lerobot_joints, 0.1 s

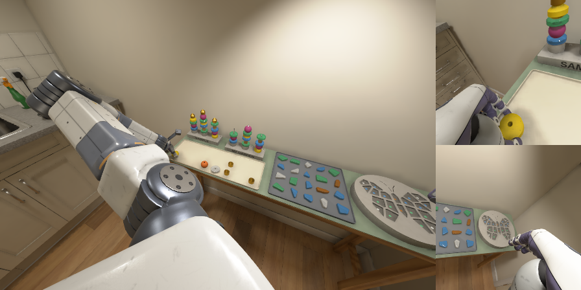R joints 116 15 -78 101 -98 101 -96, 477 31 424, 0 0 -100, 100 0 0, 96, tips 15 -12 123, 21 106 124, 4 106 125, -13 107 122, -28 104 102. L joints 55 122 -114 103 15 -25 150, 151 742 33, 33 2 -95, 7 -100 1, 21, tips 15 -21 124, 15 -71 125, 7 -43 69, -10 -40 61, -21 -40 55. Torso joints 688. Base. Head 63 40. Camera 89 76 610, 35 68 -64, 89 -46 0
{"right_j1.pos": 116.5, "right_j2.pos": 15.2, "right_j3.pos": -77.9, "right_j4.pos": 101.2, "right_j5.pos": -98.3, "right_j6.pos": 101.1, "right_j7.pos": -95.8, "right_grip.pos": 100, "right_thumb_x.pos": 14.9, "right_thumb_y.pos": -12.0, "right_thumb_z.pos": 123.1, "right_index_x.pos": 21.1, "right_index_y.pos": 105.6, "right_index_z.pos": 124.2, "right_middle_x.pos": 3.9, "right_middle_y.pos": 106.3, "right_middle_z.pos": 125.3, "right_ring_x.pos": -12.5, "right_ring_y.pos": 106.7, "right_ring_z.pos": 121.6, "right_little_x.pos": -28.1, "right_little_y.pos": 104.4, "right_little_z.pos": 102.2, "left_j1.pos": 55.2, "left_j2.pos": 121.8, "left_j3.pos": -114.2, "left_j4.pos": 102.6, "left_j5.pos": 15.2, "left_j6.pos": -25.0, "left_j7.pos": 150.1, "left_grip.pos": 22, "left_thumb_x.pos": 14.6, "left_thumb_y.pos": -21.0, "left_thumb_z.pos": 124.1, "left_index_x.pos": 14.9, "left_index_y.pos": -70.8, "left_index_z.pos": 125.4, "left_middle_x.pos": 6.7, "left_middle_y.pos": -43.4, "left_middle_z.pos": 68.9, "left_ring_x.pos": -9.8, "left_ring_y.pos": -40.0, "left_ring_z.pos": 60.8, "left_little_x.pos": -20.9, "left_little_y.pos": -40.0, "left_little_z.pos": 55.1, "t1.pos": 688.0, "forward.pos": 0.0, "left.pos": 0.0, "turn_left.pos": 0.0, "pan.pos": 62.7, "tilt.pos": 39.8}

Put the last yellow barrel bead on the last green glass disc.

{"right_j1.pos": 116.4, "right_j2.pos": 15.2, "right_j3.pos": -77.9, "right_j4.pos": 101.1, "right_j5.pos": -98.3, "right_j6.pos": 101.0, "right_j7.pos": -95.9, "right_grip.pos": 100, "right_thumb_x.pos": 14.9, "right_thumb_y.pos": -12.0, "right_thumb_z.pos": 123.1, "right_index_x.pos": 21.1, "right_index_y.pos": 105.6, "right_index_z.pos": 124.3, "right_middle_x.pos": 3.9, "right_middle_y.pos": 106.3, "right_middle_z.pos": 125.3, "right_ring_x.pos": -12.6, "right_ring_y.pos": 106.7, "right_ring_z.pos": 121.6, "right_little_x.pos": -28.1, "right_little_y.pos": 104.3, "right_little_z.pos": 102.2, "left_j1.pos": 48.8, "left_j2.pos": 122.2, "left_j3.pos": -105.2, "left_j4.pos": 106.0, "left_j5.pos": 21.7, "left_j6.pos": -27.5, "left_j7.pos": 146.6, "left_grip.pos": 6, "left_thumb_x.pos": 15.2, "left_thumb_y.pos": -33.5, "left_thumb_z.pos": 121.5, "left_index_x.pos": 16.5, "left_index_y.pos": -58.2, "left_index_z.pos": 122.6, "left_middle_x.pos": 6.7, "left_middle_y.pos": -43.4, "left_middle_z.pos": 66.9, "left_ring_x.pos": -9.8, "left_ring_y.pos": -40.0, "left_ring_z.pos": 58.6, "left_little_x.pos": -20.9, "left_little_y.pos": -40.0, "left_little_z.pos": 53.6, "t1.pos": 688.0, "forward.pos": -0.1, "left.pos": -0.2, "turn_left.pos": 0.0, "pan.pos": 62.6, "tilt.pos": 39.7}
